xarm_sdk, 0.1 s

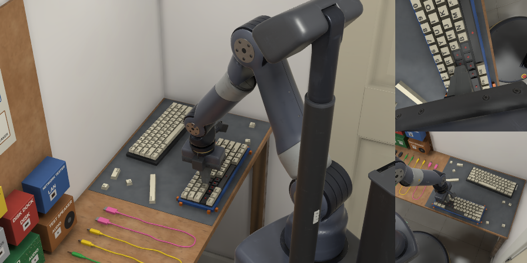R 435 69 48, 8 -11 -99, -83 -55 0, 0. Base. Camera -745 835 1252, 68 -43 -59, -54 -84 -2
arm.set_servo_cartesian([435.3, 69.0, 48.4, 180.0, -7.9, -56.4])
arm.set_gripper_position(0)
base.move(0.0, 0.0, 0.0)

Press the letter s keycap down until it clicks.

arm.set_servo_cartesian([435.2, 68.8, 42.9, 180.1, -7.8, -56.4])
arm.set_gripper_position(3)
base.move(0.1, 0.0, 0.0)
